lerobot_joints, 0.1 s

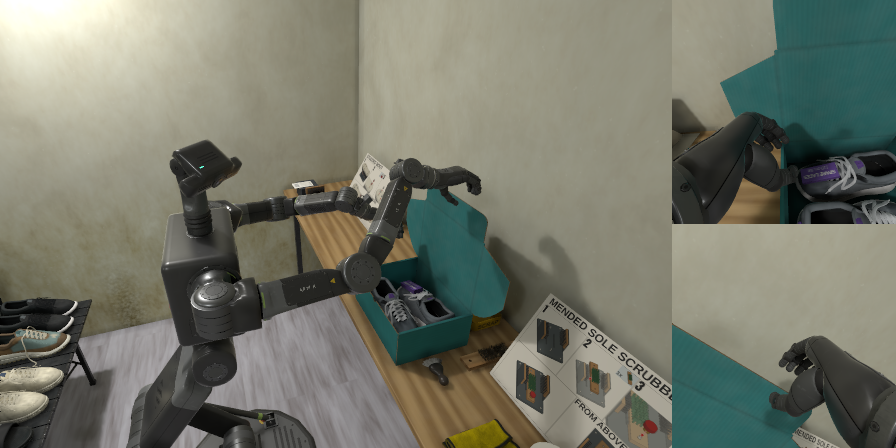R joints 90 -1 -40 55 10 -69 35, 738 -39 1284, 57 -1 -82, 82 -1 57, 42, tips 15 19 124, 21 75 126, 4 75 125, -12 76 121, -27 78 109. L joints 66 42 -55 95 46 -61 74, 625 163 1049, 26 -49 -83, -95 -29 -12, 36, tips 15 -22 124, 21 -74 125, 4 -74 125, -13 -76 122, -27 -78 109. Torso joints 323. Base. Camera 76 -922 1762, 26 84 -48, 95 -30 -2
{"right_j1.pos": 89.5, "right_j2.pos": -0.6, "right_j3.pos": -39.6, "right_j4.pos": 54.9, "right_j5.pos": 10.3, "right_j6.pos": -68.6, "right_j7.pos": 34.8, "right_grip.pos": 43, "right_thumb_x.pos": 14.6, "right_thumb_y.pos": 18.5, "right_thumb_z.pos": 124.5, "right_index_x.pos": 21.1, "right_index_y.pos": 74.9, "right_index_z.pos": 125.6, "right_middle_x.pos": 4.2, "right_middle_y.pos": 75.4, "right_middle_z.pos": 125.3, "right_ring_x.pos": -12.3, "right_ring_y.pos": 75.9, "right_ring_z.pos": 121.3, "right_little_x.pos": -27.1, "right_little_y.pos": 78.0, "right_little_z.pos": 109.3, "left_j1.pos": 66.0, "left_j2.pos": 41.9, "left_j3.pos": -55.4, "left_j4.pos": 95.1, "left_j5.pos": 45.5, "left_j6.pos": -60.5, "left_j7.pos": 74.1, "left_grip.pos": 38, "left_thumb_x.pos": 15.4, "left_thumb_y.pos": -22.3, "left_thumb_z.pos": 123.9, "left_index_x.pos": 21.0, "left_index_y.pos": -73.7, "left_index_z.pos": 125.3, "left_middle_x.pos": 3.7, "left_middle_y.pos": -73.7, "left_middle_z.pos": 125.1, "left_ring_x.pos": -12.6, "left_ring_y.pos": -76.1, "left_ring_z.pos": 121.5, "left_little_x.pos": -27.3, "left_little_y.pos": -77.5, "left_little_z.pos": 109.0, "t1.pos": 323.1, "forward.pos": 0.0, "left.pos": 0.0, "turn_left.pos": 0.0}

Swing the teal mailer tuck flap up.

{"right_j1.pos": 89.4, "right_j2.pos": -0.6, "right_j3.pos": -39.6, "right_j4.pos": 54.8, "right_j5.pos": 10.2, "right_j6.pos": -68.4, "right_j7.pos": 34.9, "right_grip.pos": 44, "right_thumb_x.pos": 14.5, "right_thumb_y.pos": 18.2, "right_thumb_z.pos": 124.5, "right_index_x.pos": 21.1, "right_index_y.pos": 75.1, "right_index_z.pos": 125.6, "right_middle_x.pos": 4.3, "right_middle_y.pos": 75.6, "right_middle_z.pos": 125.3, "right_ring_x.pos": -12.3, "right_ring_y.pos": 75.7, "right_ring_z.pos": 121.3, "right_little_x.pos": -27.2, "right_little_y.pos": 78.6, "right_little_z.pos": 109.0, "left_j1.pos": 65.1, "left_j2.pos": 47.0, "left_j3.pos": -51.3, "left_j4.pos": 91.4, "left_j5.pos": 54.5, "left_j6.pos": -55.0, "left_j7.pos": 70.0, "left_grip.pos": 42, "left_thumb_x.pos": 15.5, "left_thumb_y.pos": -19.0, "left_thumb_z.pos": 123.8, "left_index_x.pos": 21.0, "left_index_y.pos": -74.8, "left_index_z.pos": 125.2, "left_middle_x.pos": 3.7, "left_middle_y.pos": -75.1, "left_middle_z.pos": 125.0, "left_ring_x.pos": -12.5, "left_ring_y.pos": -75.9, "left_ring_z.pos": 121.5, "left_little_x.pos": -27.4, "left_little_y.pos": -77.5, "left_little_z.pos": 109.0, "t1.pos": 323.4, "forward.pos": 0.0, "left.pos": -0.1, "turn_left.pos": 0.0}
